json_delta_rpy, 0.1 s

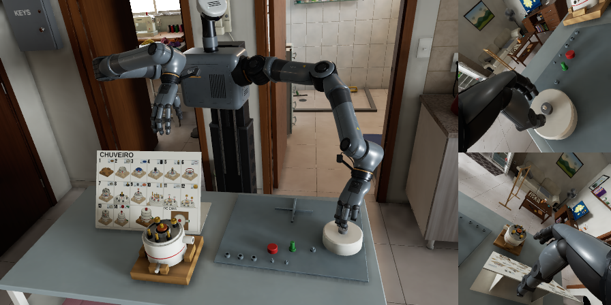R 505 25 1231, 0 0 -100, 100 0 0, 96, tips 17 -13 122, 29 106 123, 6 107 125, -18 107 121. L 533 620 951, 0 0 -100, -96 29 0, 44, tips 17 -17 123, 26 -77 125, 6 -77 124, -13 -40 67. Camera 1485 628 1717, -81 -33 -48, -34 94 -8

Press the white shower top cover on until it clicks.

{"left": {"position": {"x": -0.2, "y": 0.3, "z": -1.6}}}
